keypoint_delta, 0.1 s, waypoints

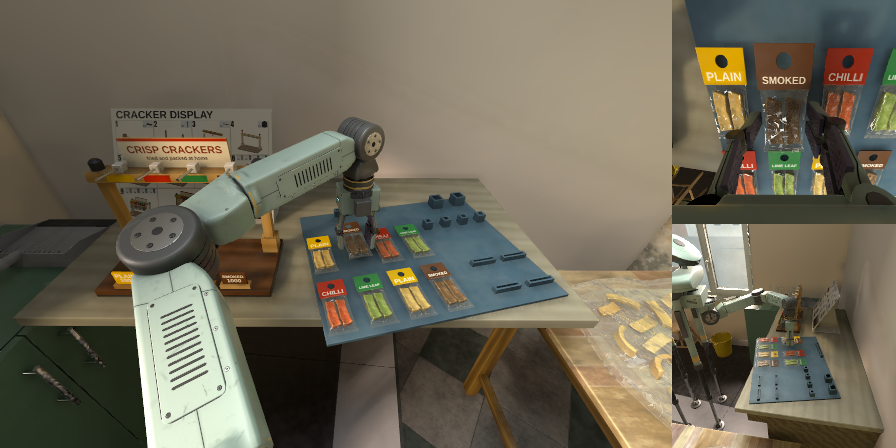R 46 432 530, 0 100 1, 98 -1 22, 56. Base. Head -20 36. Camera 491, 0 59 81, 100 0 0

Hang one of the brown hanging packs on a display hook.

R458453437502497550494493543 B500500500 E499500
